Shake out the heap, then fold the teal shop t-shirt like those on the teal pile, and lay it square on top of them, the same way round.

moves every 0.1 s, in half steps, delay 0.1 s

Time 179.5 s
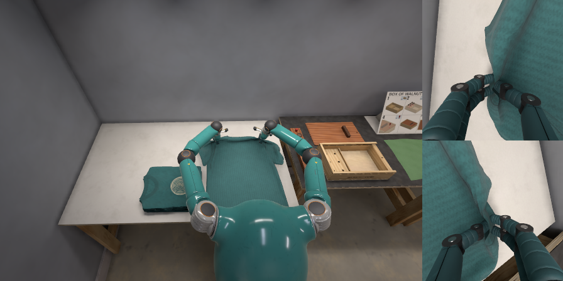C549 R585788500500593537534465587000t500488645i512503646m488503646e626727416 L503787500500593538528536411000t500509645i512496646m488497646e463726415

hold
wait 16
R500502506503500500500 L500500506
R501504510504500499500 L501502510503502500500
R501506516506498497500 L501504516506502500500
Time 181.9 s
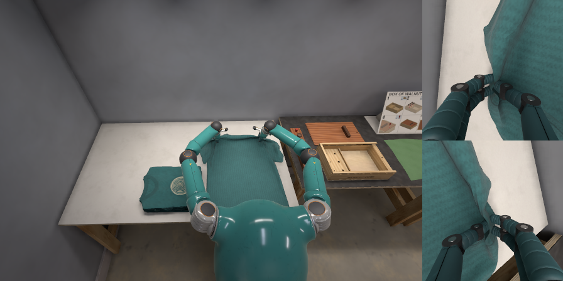C549 R586789506500590544532458585000t500488645i512503646m488503646e624728417 L503788506500590544525543413000t500509645i512496646m488497646e465728416

R501502513504498499500 L499504511
R500500506
L499500501501500499500
hold
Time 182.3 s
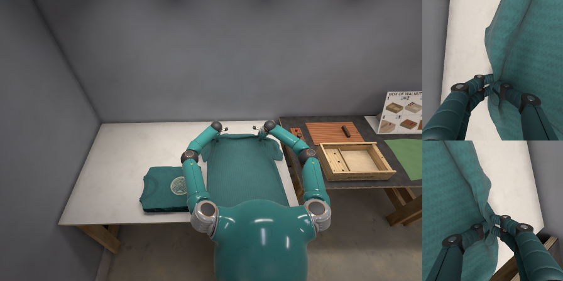C549 R586790508500589546531457585000t500488645i512503646m488503646e623729417 L503789508500589545524544414000t500509645i512496646m488497646e466728416

L500500500
hold
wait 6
R500506503 L500506503
R500514503 L500512503
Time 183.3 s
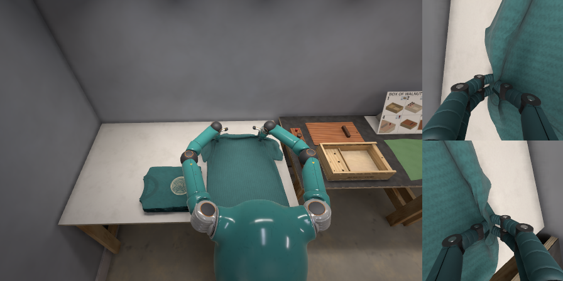C549 R586790508500589546531457585000t500488645i512503646m488503646e622729417 L503789508500589546524544414000t500509645i512496646m488497646e466728416

R500518503 L500518503
R501516504 L501516504
R500510503 L500510503
hold
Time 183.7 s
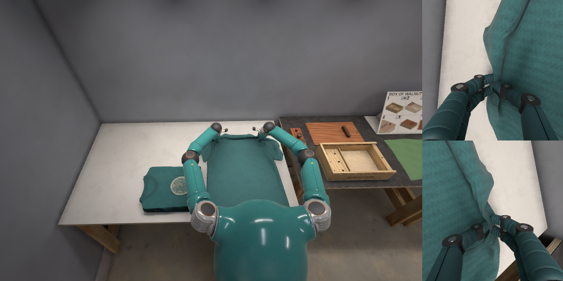C549 R586793508500589546531457585000t500488645i512503646m488503646e621731417 L503792508500589546524544414000t500509645i512496646m488497646e468730417

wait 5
Rt500531482i500476486m500477486 Lt500470481i500523486m500523486
Rt500520489i500487492m500488492 Lt500481489i500512492m500512492
Rt500501497i500507498m500508498 Lt500502498i500493499m500493499
Rt500488500i500520500m500520500 Lt500515501i500481501m500480501
Rt500485502i500521501m500521501 Lt500518502i500479501m500479501
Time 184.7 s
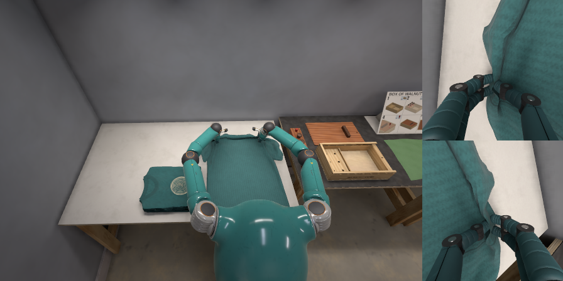C549 R586793508500589546531457585001t500488643i512506645m488507645e621731417 L503792508500589546524544414000t500509643i512493645m488493645e468730416

Rt500486502i500517501m500517501 Lt500515502i500484501m500483501
Rt500495501i500507501m500507501 Lt500506501i500493500m500493500
Rm500501500 Lt500501500i500499500m500499500
hold
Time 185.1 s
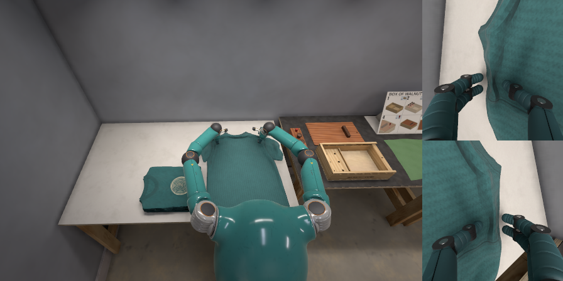C549 R586793508500589546531457585033t500475646i512525647m488524646e621731417 L503792508500589546524544414032t500525646i512476647m488476647e467730416

Ri500499500
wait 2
R500486497500504503500t500495500i500505500m500505500 L500486497499496499500t500505500i500495500m500495500
R500470492500510506500t500487500i500513500m500513500 L500470492499492496500t500513500i500486500m500486500
R501452486498514507500t500482500i500518500m500518500 L499450487500486494500t500518500i500482500m500482500
R502444482498518510500 L498444483500482492500
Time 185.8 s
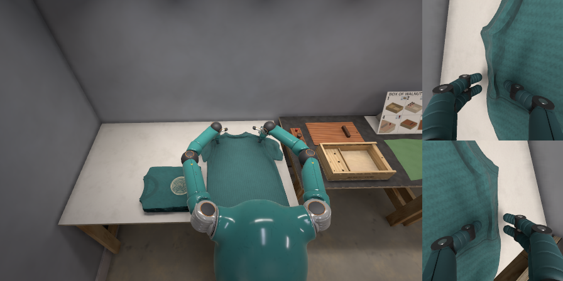C549 R586789507500589546536457583048t500467646i512532647m488531647e624728417 L503788507500589545529543415048t500533646i512468647m488468647e465727416

R505440482499524511500 L497442481499476487500
R507446481498528513500 L494448481498472486500
R505450482496528514500 L494452481498468486500
R507452483496530514500 L492454483498468486500m500499500
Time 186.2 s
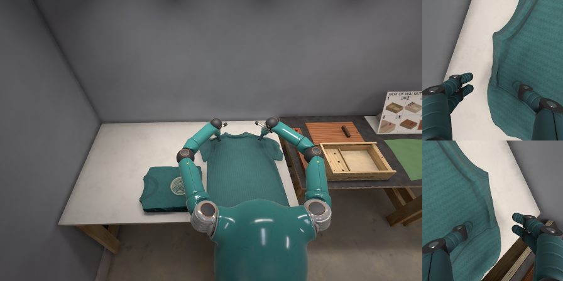C549 R587777503501589545554462575069t500456646i512542647m488542646e629722416 L502776503500589545548540422069t500544646i512458647m488458647e460721415

R508454482496530514500 L491454484497468484500
R511456482496530514500 L490456482497468484500
R511456482498530515500 L488458484498468486500e486472494
R514458485498530515500 L488460484498468486500
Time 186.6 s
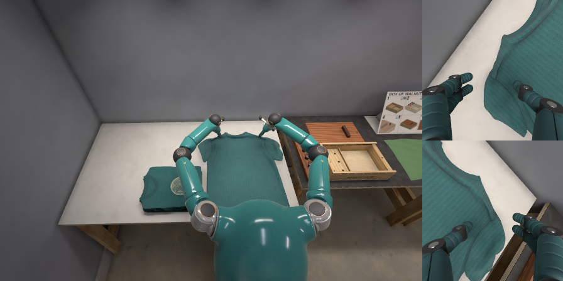C549 R589767500502590543573470561069t500456646i512543647m488542646e632717414 L500766500499590543570532436069t500544646i512458647m488457647e457716413

R514462485496530514500 L487462485497468484500
R514464485495530515500 L487464485497468484500
R514466485495528515500 L485468486496468487500
R519470485496530514500 L482472486496468487500
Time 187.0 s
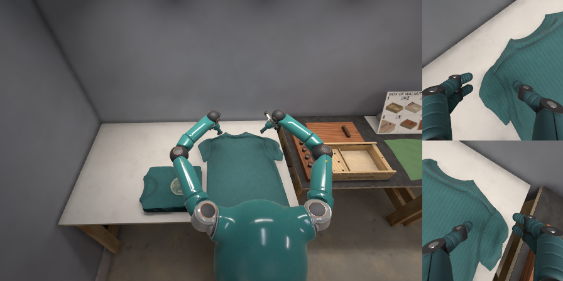C549 R591758496501591541588480543069t500456646i512543647m488542646e635714413 L497758496499591541586522454069t500544646i512458647m488457647e454712412

R520472487496530514500 L482474486498468486500
R519476488496530514500 L481476488498468486500
R520480490496530514500 L479480489497468484500
R522484488496530514500 L479484489497470484500
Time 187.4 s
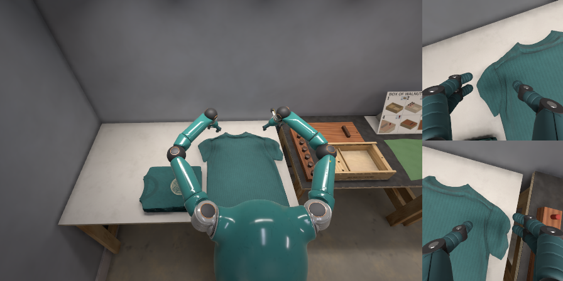C549 R596753494501592539597490522069t500456646i512543647m488542646e638712411 L493753494499592539597511476069t500544646i512458647m488457647e451710410

R520490493498526513500 L481490491498472489500
R519494494498522510500 L483494493499476490500
R514498495498516507500 L486498496498482491500
R510498496498512504500 L489500497499488493500
